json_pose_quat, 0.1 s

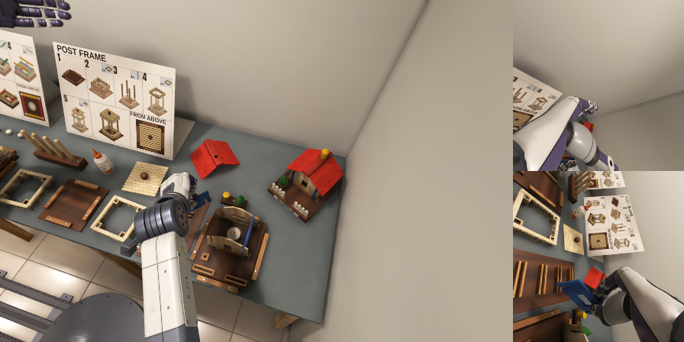R 527 -229 146, 43 -16 -89, 45 89 6, 1, tips 15 37 124, 24 53 125, 7 54 125, -10 41 60, -22 40 54. L 547 37 542, 18 -98 1, -93 -17 33, 96, tips 15 12 123, 21 -106 124, 4 -106 125, -13 -107 122, -28 -104 102. Base. Camera 328 -521 766, 49 26 -83, 51 -86 3
{"right": {"position": [0.527, -0.229, 0.146], "rotation": [0.235, 0.232, 0.943, -0.027], "gripper": 0.001, "thumb": [0.015, 0.037, 0.124], "index": [0.024, 0.053, 0.125], "middle": [0.007, 0.054, 0.125], "ring": [-0.010, 0.041, 0.060], "little": [-0.022, 0.040, 0.054]}, "left": {"position": [0.547, 0.037, 0.542], "rotation": [0.541, 0.608, -0.351, 0.463], "gripper": 0.096, "thumb": [0.015, 0.012, 0.123], "index": [0.021, -0.106, 0.124], "middle": [0.004, -0.106, 0.125], "ring": [-0.013, -0.107, 0.122], "little": [-0.028, -0.104, 0.102]}, "base": [0.000, 0.000, 0.000]}

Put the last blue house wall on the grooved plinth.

{"right": {"position": [0.530, -0.246, 0.154], "rotation": [0.234, 0.149, 0.961, -0.006], "gripper": 0.000, "thumb": [0.016, 0.042, 0.123], "index": [0.023, 0.049, 0.125], "middle": [0.006, 0.052, 0.124], "ring": [-0.010, 0.041, 0.061], "little": [-0.021, 0.040, 0.054]}}
